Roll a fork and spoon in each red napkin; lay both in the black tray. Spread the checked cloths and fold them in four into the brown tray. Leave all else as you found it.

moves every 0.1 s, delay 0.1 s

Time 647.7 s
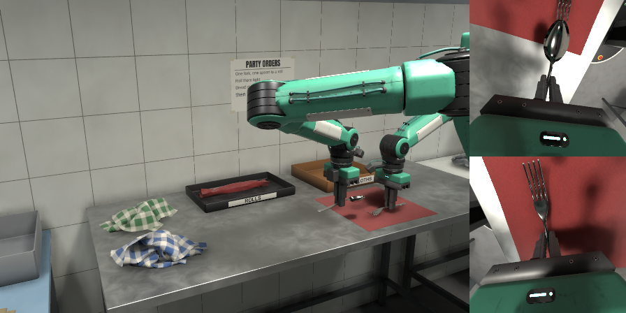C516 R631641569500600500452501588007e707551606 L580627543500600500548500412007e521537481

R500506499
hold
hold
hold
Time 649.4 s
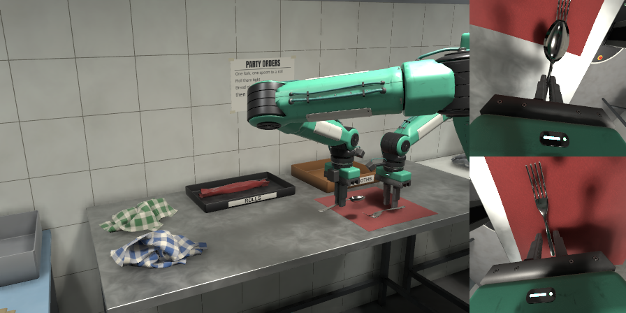C516 R632638569500600500453500588023e709549607 L582628544500600500548500412007e521537483

R531493498499502501500 L533504512500499500500
R535497498499502501500 L536505513
R536498498499501501500 L537505513501499500500
R536499497499502501500 L537506513e520509533
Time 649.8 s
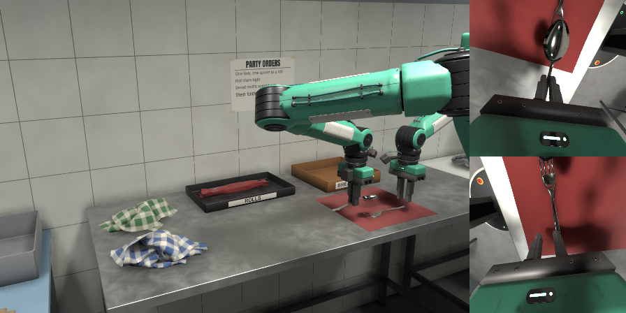C516 R644633568498600499455500589023e721546609 L595629549500600500549500413007e527541494

R536499497 L536507514e522509533
R536498497499502501500 L535509514e523511531
R533498497 L535509513e524513528
R528499497500501501500 L535509514e526512528
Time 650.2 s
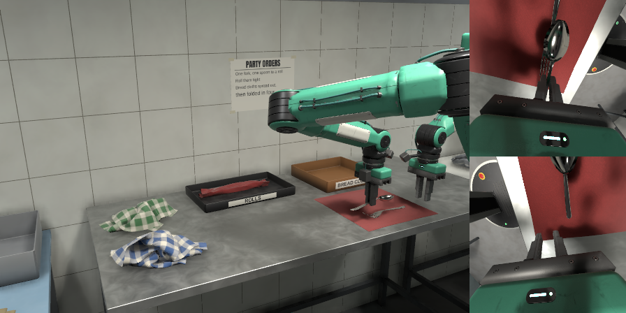C516 R659633567496600498457500590023e737544609 L610632555500600500549500413007e536546508

R520499498500501501500 L533509514
R511500499 L527508511
L520505507
L510503503
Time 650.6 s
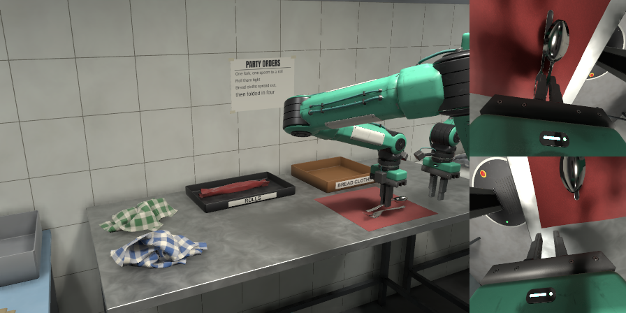C516 R668632567495600498458500591023e747543607 L623636560500600500549500413007e547551519

hold
hold
L500500499
hold
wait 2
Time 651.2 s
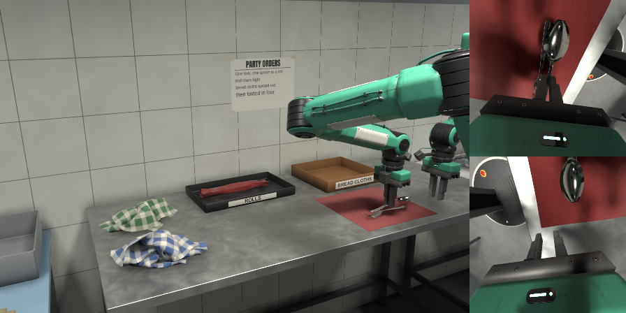C516 R668632567495600498458500591023e747543607 L627636562500600501549500413007e549552520

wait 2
L500502499
L500505499
L500509498
L501511498
L501512498
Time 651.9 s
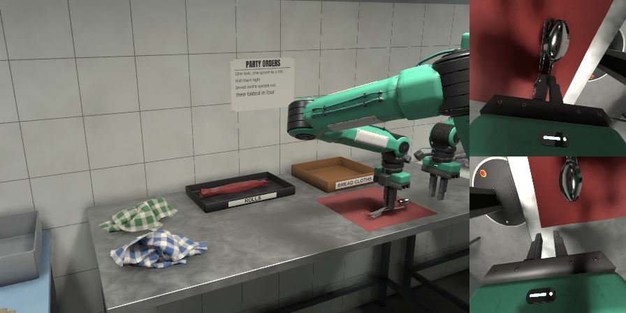C516 R668632567495600498458500591023e747543607 L627639561500600500549500413007e549553520

L501511498
L501509498
L501507498
hold
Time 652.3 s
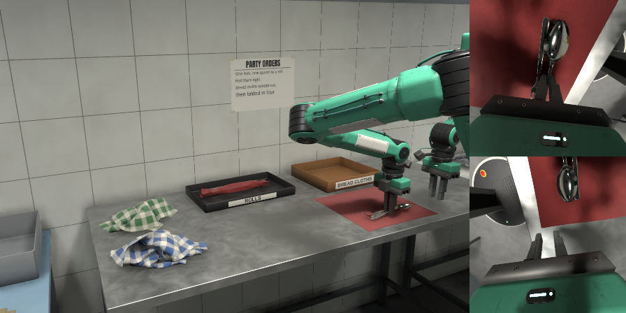C516 R668632567495600498458500591023e747543607 L627643561500600500549500413007e550556520

hold
hold
L500501499500500500505
hold
hold
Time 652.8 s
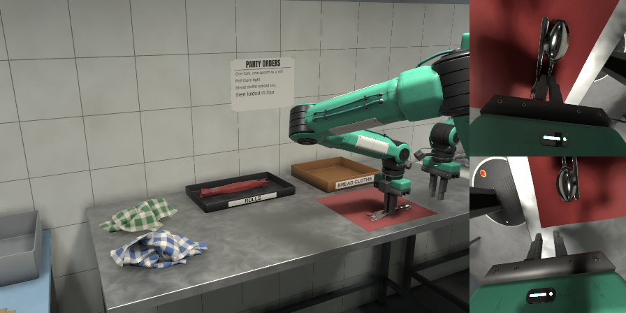C516 R668632567495600498458500591023e747543607 L628644561500600501549500413007e550556520

L500500499
hold
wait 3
R500501498 L500494499
R499502498 L499487498
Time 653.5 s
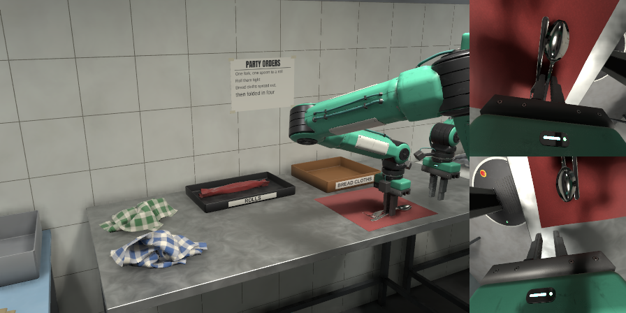C516 R668632567495600498458500591023e747543607 L627644561500600500549500413012e550556520

R498503498500500499500 L497482495
R498503498 L494482491e490485496
R498503497501500499500 L487488486500501500500
R498504497501500499500 L482495481499502500500
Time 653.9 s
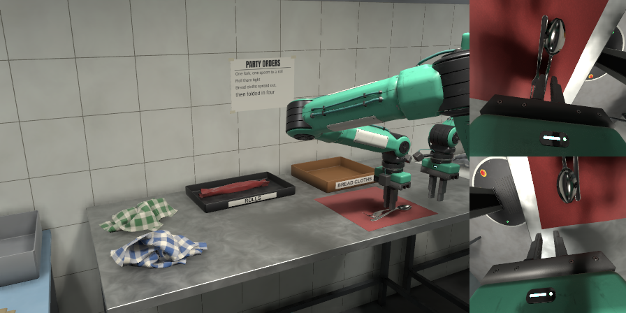C516 R668633566496600498458500591023e746544607 L626637559500600501549501413012e547552519

R497504498501500498500 L479499477500503500500
R497503498 L478501476500503500500
R498503497 L478502476500502500500
R498503497501500499500 L478502477500502500500
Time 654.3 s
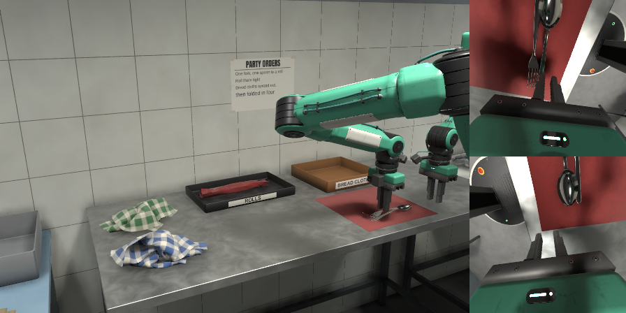C516 R666634566498600499458500591023e742545608 L618635552500600500546500411012e539549510

R498504497 L478502477500503500500
R498504498 L479502477e484491478
R499503498500500499500 L483501481500502500500e487492481
L488501486
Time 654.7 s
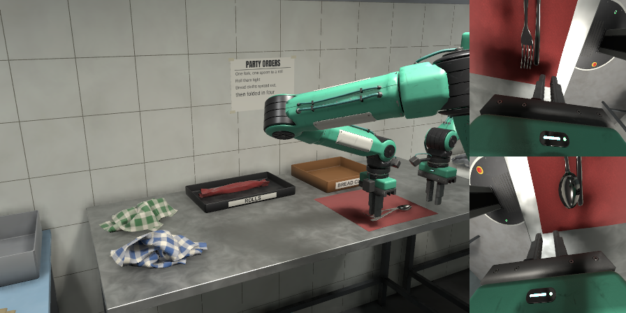C516 R665635565499600500458500591023e740546608 L607636541500600501543500410012e531547500

R500501499 L494501493
L498501497
hold
R500501499
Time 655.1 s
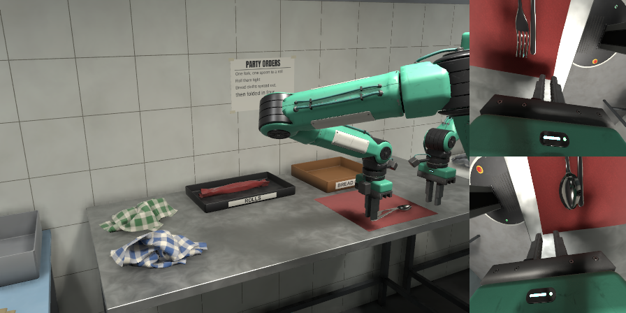C516 R665636565500600499458500591023e739546608 L604636537500600500542500409012e528546495

hold
hold
hold
R500501499
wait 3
R501503499 L501503499500500500511
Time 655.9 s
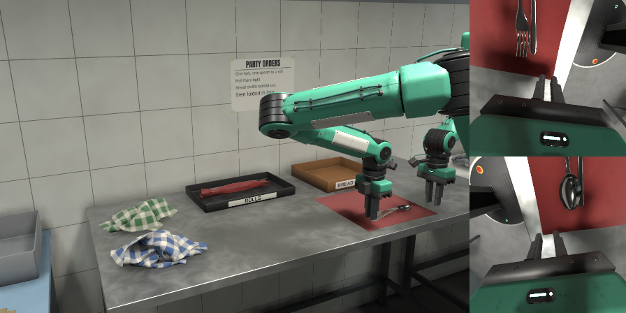C516 R665636565500600500458500591023e739546608 L604636537500600500542500409012e528546495

R501506498 L501507498
R501511498 L500511497
R501513498 L500513496
R502514497 L500514495
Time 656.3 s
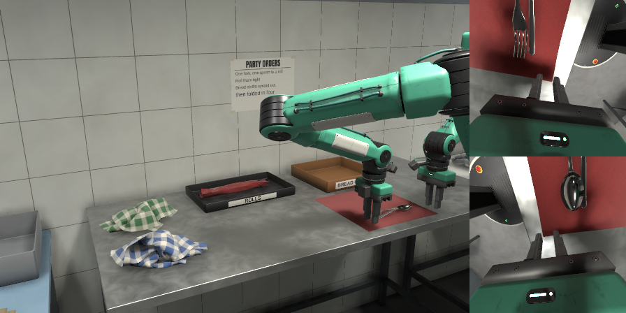C516 R665639564500600500458500591023e739548607 L604639537500600500542500409023e529547495

R502513497e496505499 L500513496
R501511498 L501511497
R501508499 L501508498
L500505498
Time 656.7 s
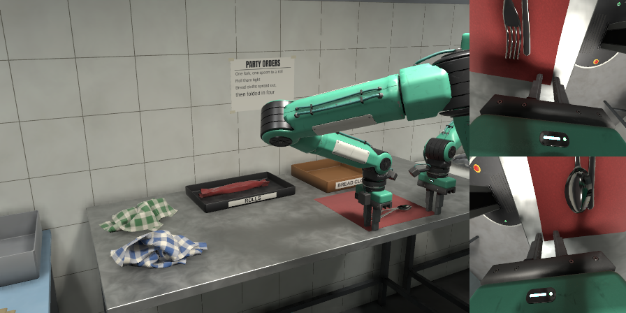C516 R666644564500600500458500591023e738550607 L604644535500600500542500409023e529551495

R501502499
hold
hold
R501502499500500500497 L501501499500500500497
L501501499500500500496
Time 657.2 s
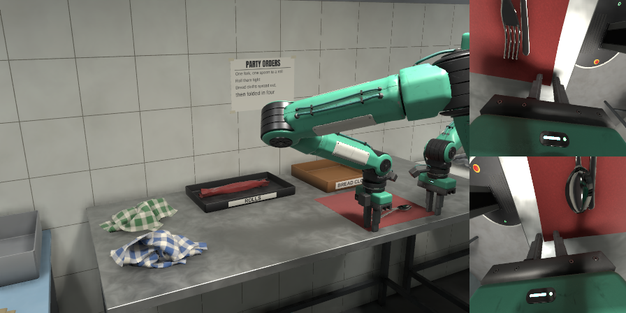C516 R666644564500600500458500591023e738551607 L604645535500600500542500409023e529551494

R501502498500500500497
L500501499500500500497
R501502499500500500497
L500501500500500500497
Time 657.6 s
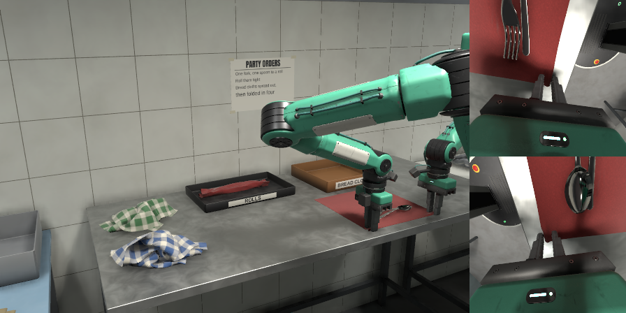C516 R666644563500600500458500591015e738551607 L604645535500600501542500409016e529551494

R501502499500500499497
L501501499500500500497
R501502499500500500497
L500501499500500500497
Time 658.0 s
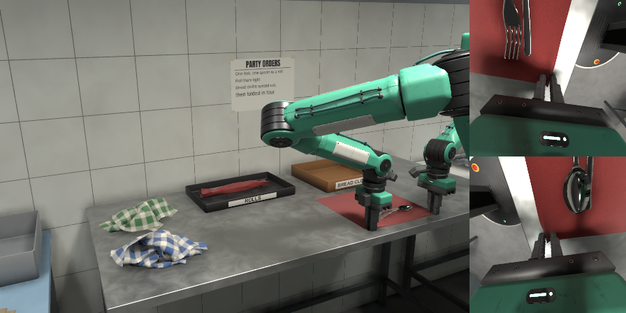C516 R666644564500600500458500591008e737551607 L604645535500600501542500409010e529551494

R501502498499500500497
L500501499500500500497
hold
hold
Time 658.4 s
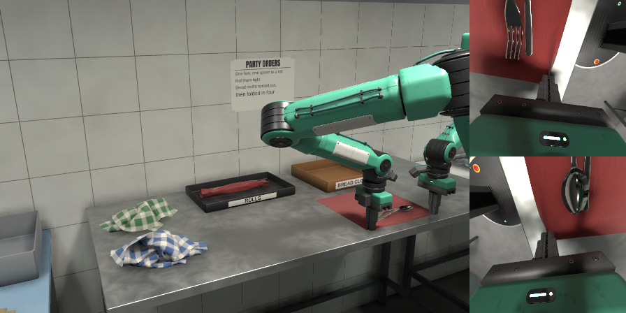C516 R666644563500600500458500591002e738551607 L604645535500600501542500409002e529551494

hold
hold
L501501500500500500508
hold
hold
L500501499
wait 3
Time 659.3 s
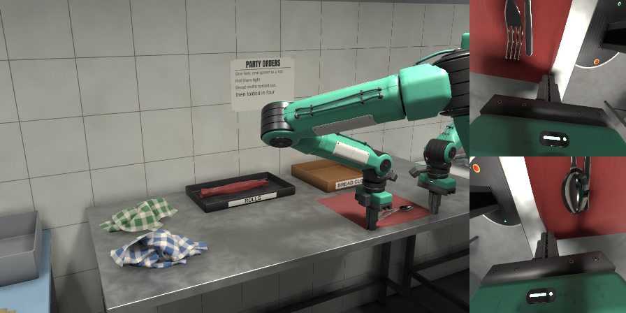C516 R666644563500600500458500591002e738551607 L604645535500600500542500409002e529551494

hold
R500502499500500500497 L500501499500500500506
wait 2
R501502499500500500506
hold
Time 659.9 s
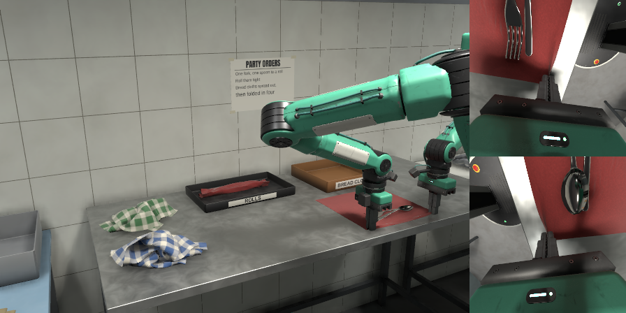C516 R665644563500600500458500591002e737551607 L604645535500600500541500409002e529551494

hold
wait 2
R500500500498500499500 L500499500498500499500
R500497501496500498500 L499496502495500498500
R499493503493500496500 L498492504493500497500
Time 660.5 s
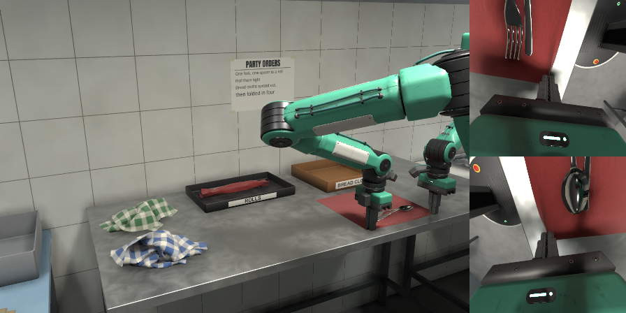C516 R666644563500600499458501591002e737551607 L604645535501600499542499409002e529551494

R498490505491500495500 L498490504491500496500
R497490506489500495500 L497491505490500496500
R497492507489500495500 L496492507489500495500
R497493508488500495500 L496493508488500495500
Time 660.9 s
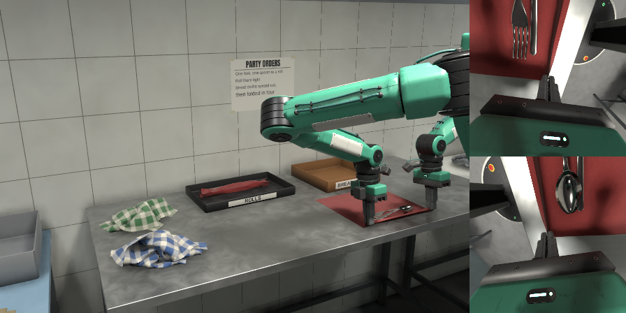C516 R665640566507599486459515590002e737547608 L602641537506599487541485410002e529548497

R496494508488500494500 L496495508488500495500e505496511
R496495508488500494500 L496496509488500494500
R496496508488500494500 L496496509488500494500
R496498508487500494500 L495498508487500494500
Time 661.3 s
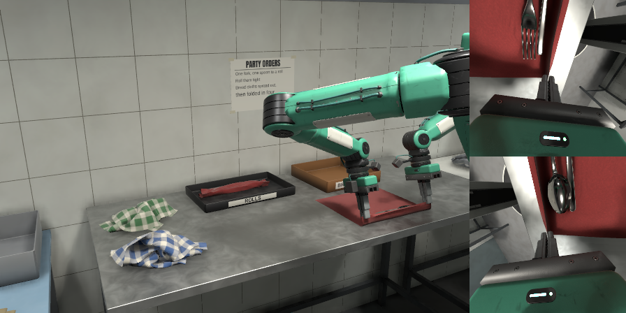C516 R663637570514594469461534585002e736546608 L601638541515594469539466415002e531547501

R496500508487500493500e486505500 L496500508486501494500
R496501509486500493500e484508499 L496502508486500494500
R495502509486500493500e483510498 L496502509486500494500
R496503508486500493500e483512497 L496503508486500494500
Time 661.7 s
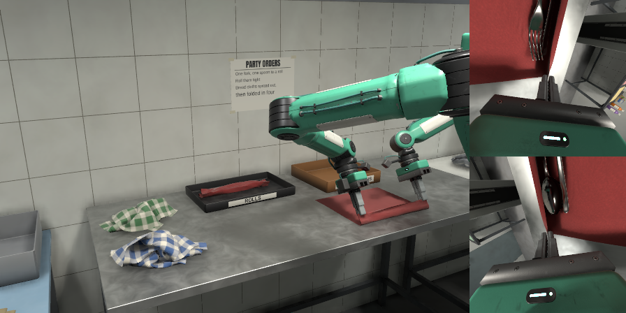C516 R661637573522585453464552578002e730549608 L599637545522585452535448422002e536550506

R497504507486500493500e481514496 L496504507486500494500
R496505506486500493500 L496505507486500493500
R497506506487500494500 L497506507486500493500
R498506505489500495500 L497505506489501495500
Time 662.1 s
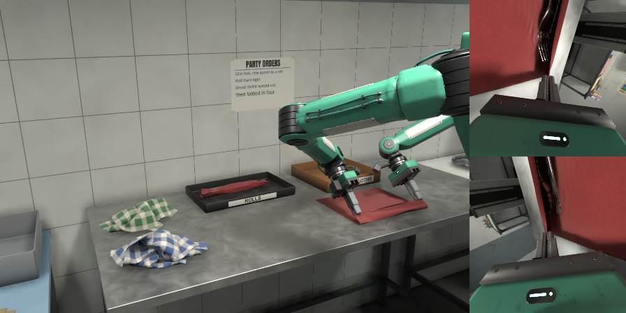C516 R659638577531568433472573562002e723555607 L597638549531568434529427438002e543556512

R499504503492500496500 L498504503492501497500
L499502501
R500501499
hold
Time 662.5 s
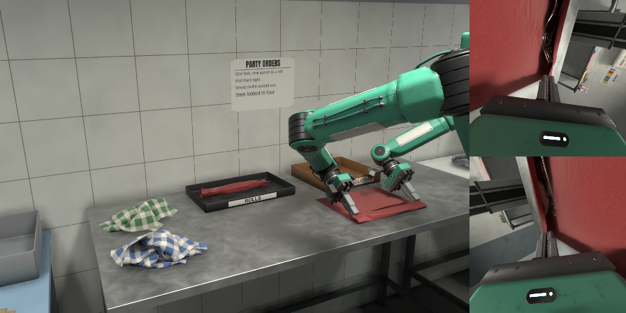C516 R659640579534557425476582552002e717560605 L596640551534557425524418448002e550561517

R500501499500500500500
R500501500
R500502501 L500502500499500500500
R499503501499500500500 L500503501499500499500
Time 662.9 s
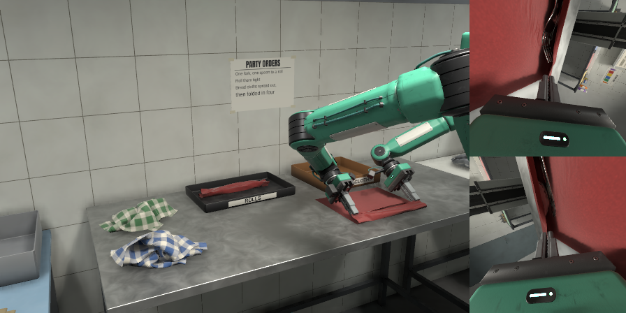C516 R659640579534557426476582552002e717560605 L596640551534558426524418447002e550561517

R499503501 L500504502499500499500
R499503501499500499500 L499504502
L500503501
hold
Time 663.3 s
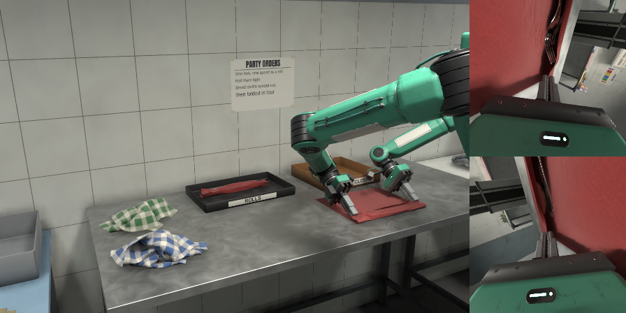C516 R658641580534556425477583551002e716561604 L596641552535556425523417449002e552562518

hold
hold
hold
R500501500500500500510 L500500499500500500510
hold
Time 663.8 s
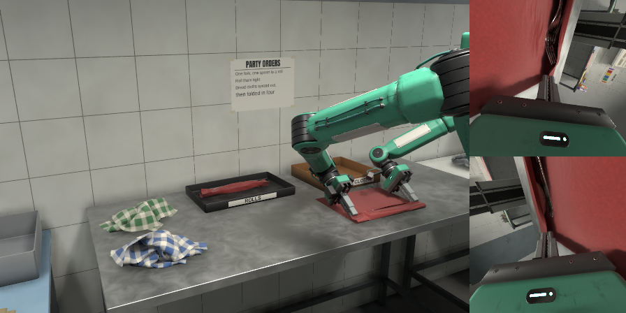C516 R658641580534556425477583551002e716561604 L596641552534556425523417449002e552562518

hold
hold
hold
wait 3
R498500504 L498500504
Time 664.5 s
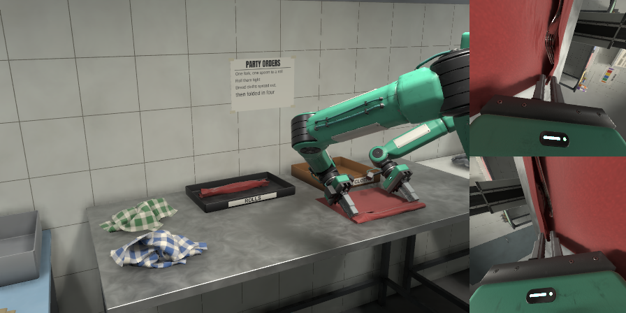C516 R658641580534556425477583551012e715561604 L596641552534556425523417449012e552562518

R495499510 L495499510
R493497515503500502500 L493498516503500502500
R491495519507500503500e495487504 L491496519507500504500e500488507
R491493520511500505500 L491493519511500505500e494482504
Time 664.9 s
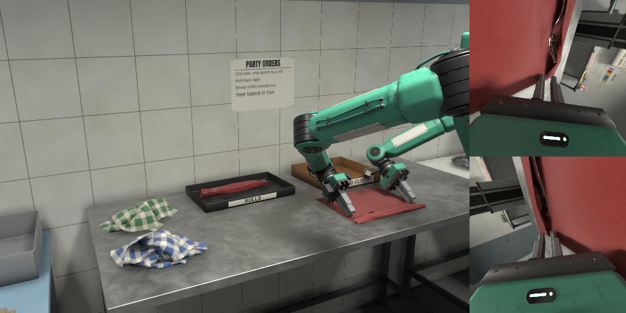C516 R657641583534556425477583551012e714561604 L594641555534556425523417449012e554562520

R491492518513500506500 L492492517514500506500
R492491517514500507500 L492491517515500507500
R492491517514500507500 L492491518514500507500
R491492518515500507500 L491492519514500506500
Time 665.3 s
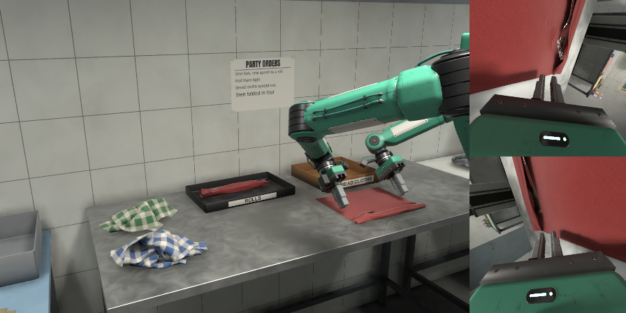C516 R652637593529572437470569566012e715553607 L590637565528573438530432433012e549554520

R491493519515500507500 L491493519515499506500
R491496519514500507500 L491497518515499507500e491484496
R491500518514500507500 L492500517514500507500e494485498
R492503519515500507500 L491502519514500507500
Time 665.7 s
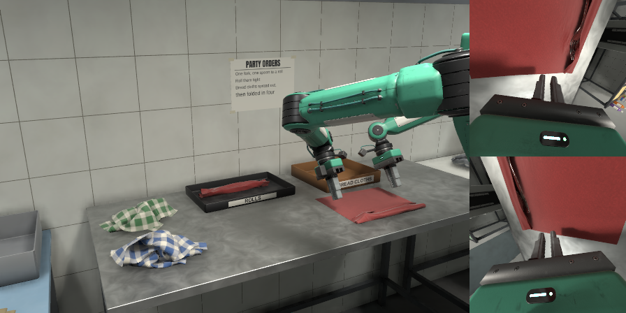C516 R648634601521587455464550579012e719546609 L586634573521587456536451421012e545547518

R492503518514500507500e504490502 L491502519514500506500
R491502518514500507500e503490502 L491502518515500506500
R490502519515500507500e502490502 L491502518515500507500
R491503518515500507500 L492502518514500507500
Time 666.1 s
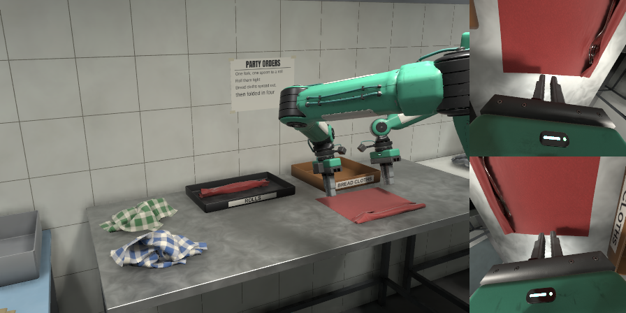C516 R644634610511596475460528587012e721542610 L582635582512596475540473412012e543543517

R491502519515500507500 L492502519514500507500
R492502519514500507500 L491501519515500507500
R492501518514500507500 L491501518514500506500
R493501515512500505500 L493501514511500505500
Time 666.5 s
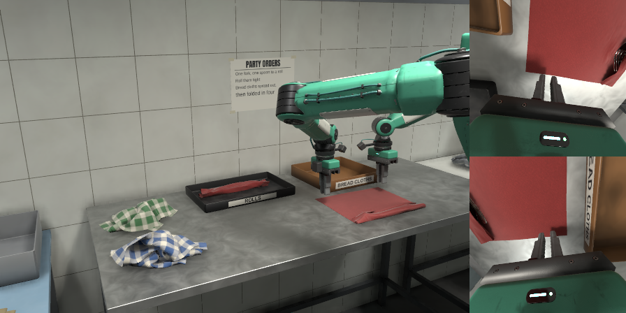C516 R640635619501600496458504591012e722539610 L578635591501600497542497409012e541541516

R495501511508500504500 L495501510509500504500
R497500505504500502500 L498500505e500496501
L500500501
hold
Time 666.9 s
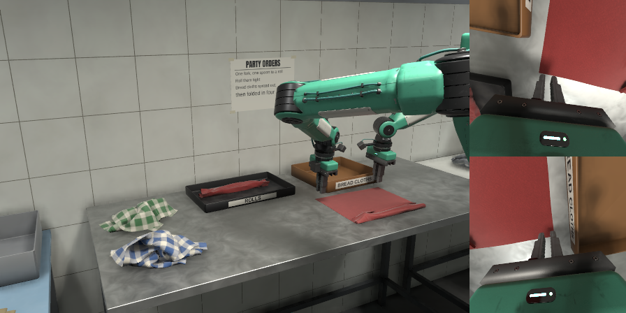C516 R638635624496600509459490590012e723539610 L576635595496599509541510410012e540540515

hold
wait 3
L501501498
hold
hold
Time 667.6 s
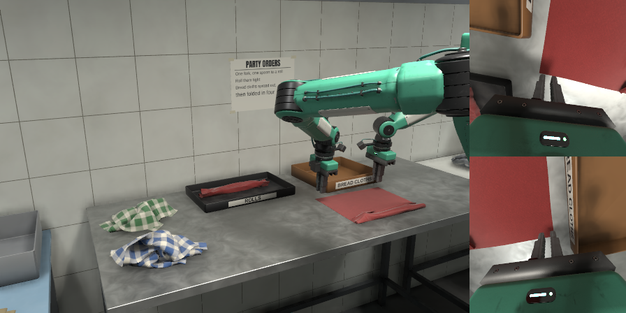C516 R638635624496599509459490590012e722538610 L576635596496599509541510410012e541540515

hold
R501504500500500500511 L501503500500500500511
R502507501 L501507502
R502511502499500500500 L501511504499500500500
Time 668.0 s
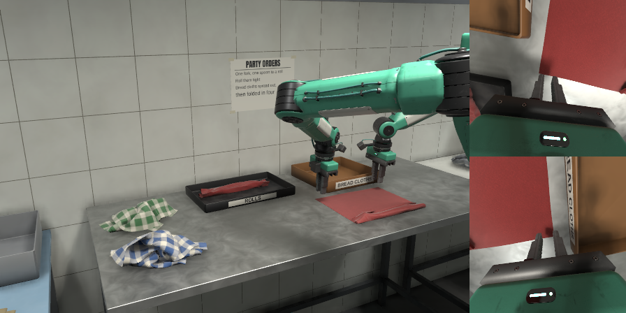C516 R638635624496599509459490590023e722539610 L576636595496599509541510410016e541540515

R503514504498500499500 L500513505498500499500
R503516504497500499500e493506499 L500515505498500499500
R503514504498500499500e493505499 L500515505498500499500
R502511503499500499500 L501512504
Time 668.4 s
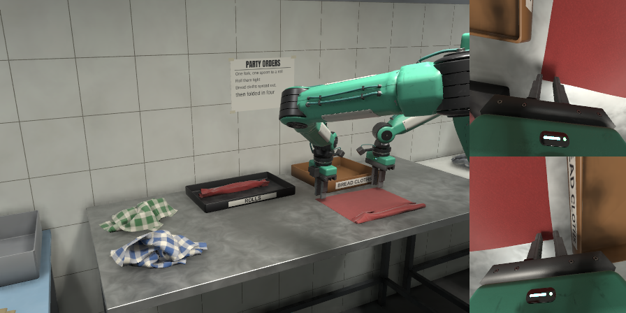C516 R639641626497600506458493591023e721542610 L576641598497600507541507409023e544544518

R502509501 L501508503499500500500
R501505500
R501504500500500500500
hold
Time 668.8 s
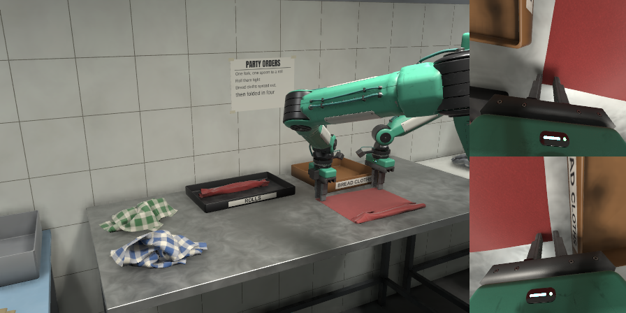C516 R640644627498600505458494591023e720543609 L577644599498600505541505409023e547547520

hold
R501504500500500500497 L500503499500500500497
R501504500500500500496
L500503500501500500497
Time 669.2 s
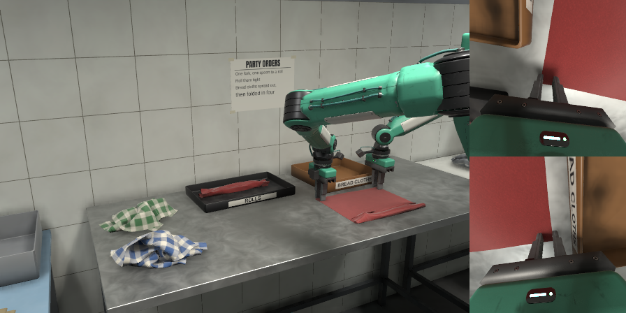C516 R640644627498600504458495591019e720543609 L577644599498600504541505409020e547547520

R500503499501500500497
L499503499500500500497
R500503499501500500497
L500503499501499500497
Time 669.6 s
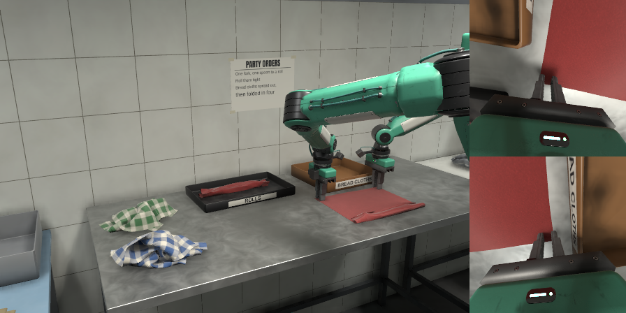C516 R640644627498600505459495591013e720543609 L577644599498600504541505409014e547547520

R500503500500500501497
L500503499500500500497
R501503500500500500497
L500503500500500500497
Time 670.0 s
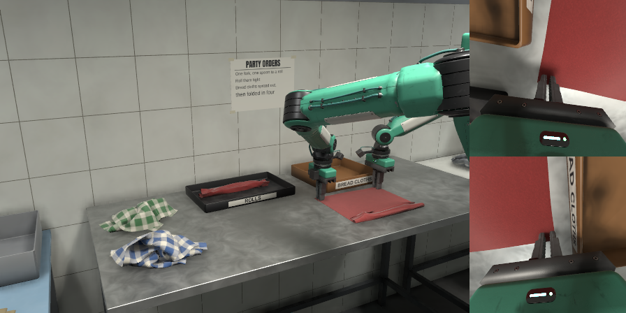C516 R640644627498600504459495591010e720544609 L577644599498600505542505409006e547547520

R500503499501500500497
hold
hold
hold
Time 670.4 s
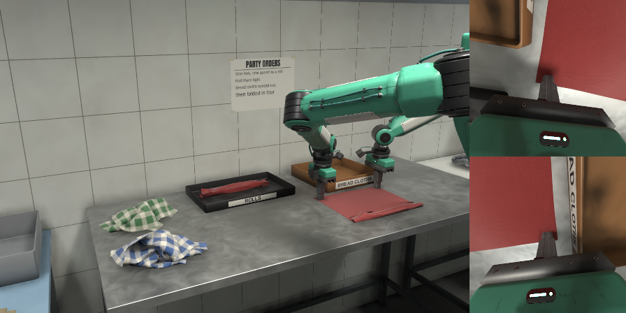C516 R640644627498600505459495591000e720543609 L577645599498600504542505409000e547547520

hold
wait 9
R500499500497500499500 L499498500498500499500
R500496500495500498500 L498495501496500498500
R500495500 L499495501
